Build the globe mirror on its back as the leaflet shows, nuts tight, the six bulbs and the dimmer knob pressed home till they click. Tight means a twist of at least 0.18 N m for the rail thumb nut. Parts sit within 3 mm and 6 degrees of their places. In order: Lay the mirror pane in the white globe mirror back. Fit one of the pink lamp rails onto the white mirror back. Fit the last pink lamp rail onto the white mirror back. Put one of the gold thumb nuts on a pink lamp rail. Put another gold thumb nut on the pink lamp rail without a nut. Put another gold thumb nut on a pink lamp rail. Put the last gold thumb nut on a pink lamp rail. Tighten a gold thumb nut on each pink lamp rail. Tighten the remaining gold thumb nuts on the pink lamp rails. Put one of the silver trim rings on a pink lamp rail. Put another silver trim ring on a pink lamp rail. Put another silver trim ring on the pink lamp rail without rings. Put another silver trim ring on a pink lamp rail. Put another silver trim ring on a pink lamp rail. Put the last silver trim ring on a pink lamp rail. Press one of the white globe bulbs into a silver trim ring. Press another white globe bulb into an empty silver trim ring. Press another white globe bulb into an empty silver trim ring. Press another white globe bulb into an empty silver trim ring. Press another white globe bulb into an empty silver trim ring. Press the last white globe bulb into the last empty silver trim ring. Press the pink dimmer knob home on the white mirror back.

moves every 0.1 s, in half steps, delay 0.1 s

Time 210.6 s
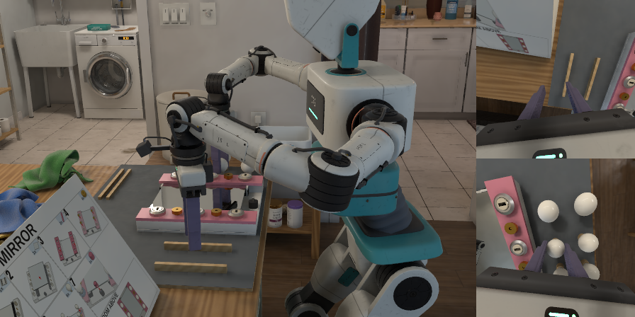C520 R482651636500600500541500591043e515580703 L473635495500600500479500598054e535586456

R497434489
R495432469
R493448440
R488470417e445468436
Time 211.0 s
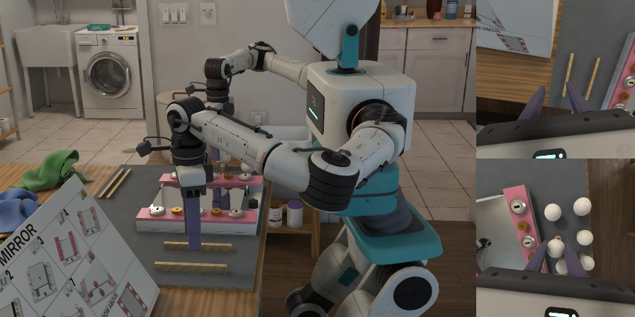C520 R481638633500600500541500591043e513576701 L473635495500600500479500598054e535586456

R485486401e439470421
R485496394
R484498392499500502500
R483498393
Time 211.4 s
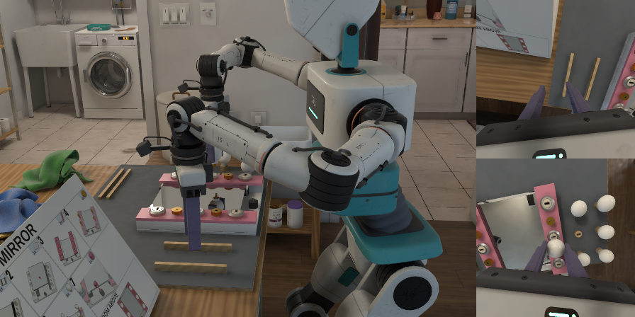C520 R478634612501600501541499591043e500570683 L473635495500600500479500598054e535586456

R483498393
R483498393
R483496393e479490400
R483496393
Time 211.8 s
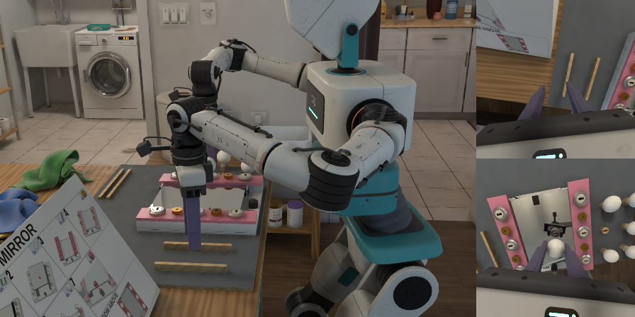C520 R475634588501600501541499591043e491568661 L473635495500600500479500598054e535586456

R481496392
R483500398
R486508409
R488516433
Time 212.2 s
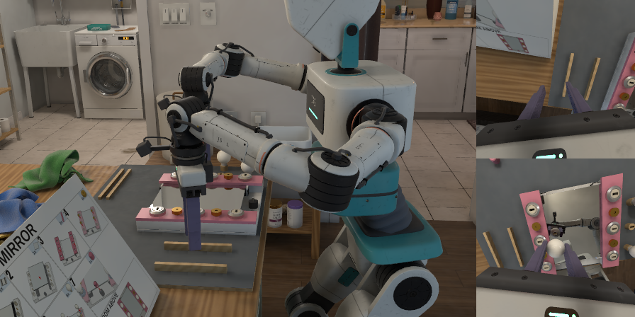C520 R472633565501600501541499591043e489568637 L473635495500600500479500598054e535586456

R492522465
R495520488
R498514496
R500508500
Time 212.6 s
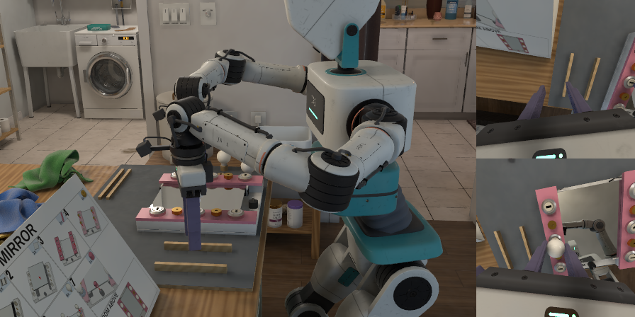C520 R470637555500600500541500591043e490571627 L473635495500600500479500598054e535586456

hold
R499500502
hold
hold
R500502500
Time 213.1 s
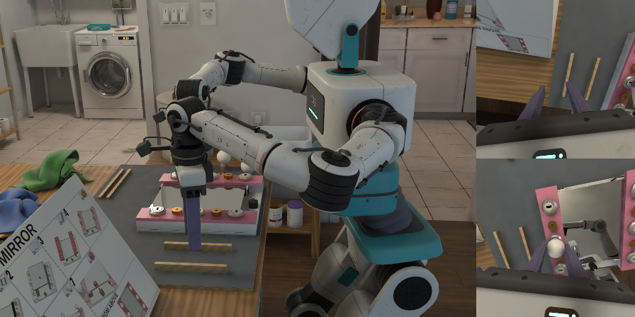C520 R470638555500600500541500591043e490571628 L473635495500600500479500598054e535586456

R499504502
R499508502
R499510502
R500510500
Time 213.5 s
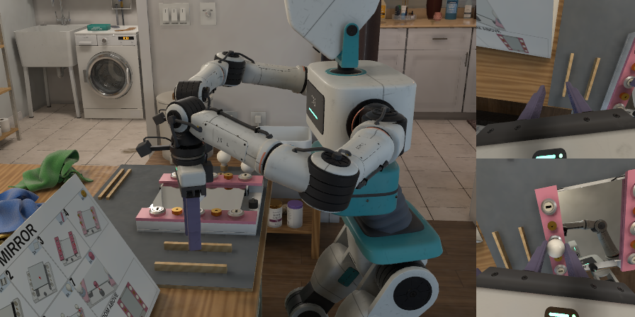C520 R470639555500600500541500591043e490572628 L473635495500600500479500598054e535586456

R498510499
R500512500
R500512500
R500508500
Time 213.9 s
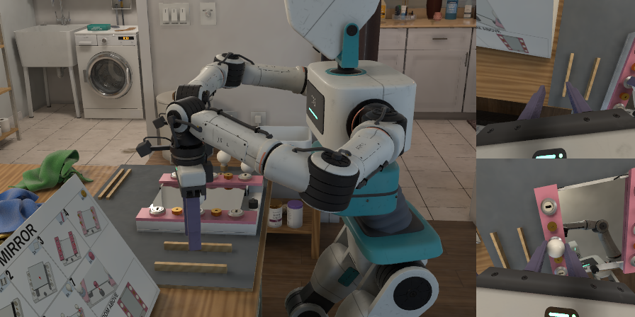C520 R470642555500600500541500591043e489573628 L473635495500600500479500598054e535586456

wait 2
R500508500
R500512500
R500516500
R500518500
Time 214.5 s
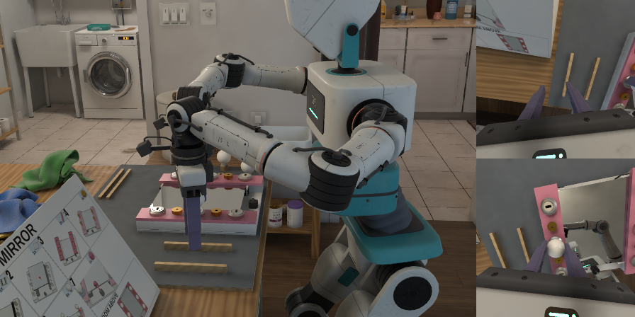C520 R470642555499600500541500591043e489573628 L473635495500600500479500598054e535586456

R500522500
R499528502
R499530502
R499534502
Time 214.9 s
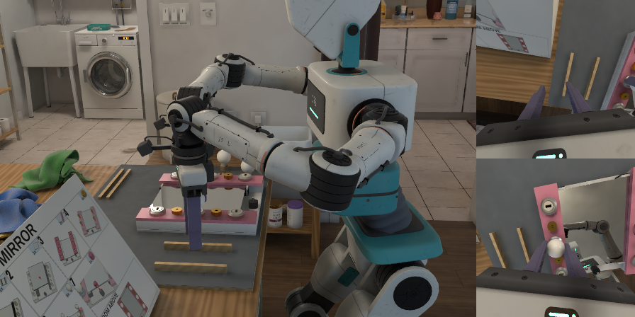C520 R470643555499600500541500591043e489574627 L474634495499600500479500598054e535586456

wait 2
R499526502
R499516502
R499508502
R499504502500500500514
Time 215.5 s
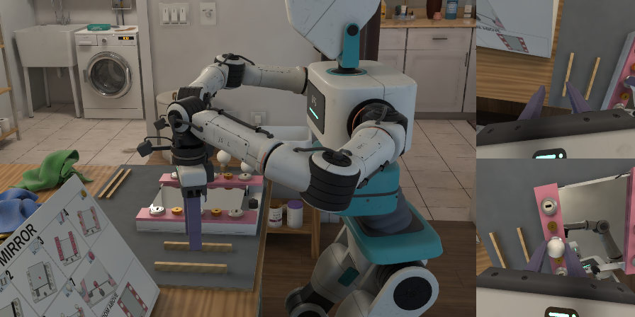C520 R470643555499600500541500591043e489574628 L473635495500600500479500598054e535586456

R499502502
hold
hold
hold
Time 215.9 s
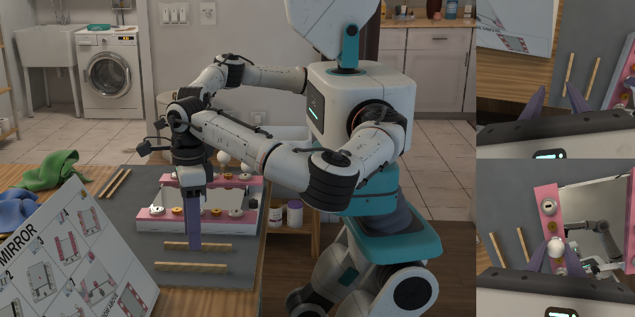C520 R470643555499600500541500591051e489574628 L473635495500600500479500598054e535586456

hold
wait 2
R500486500 L500484500
R500468500 L500466500
R501446503 L500458500e495478504
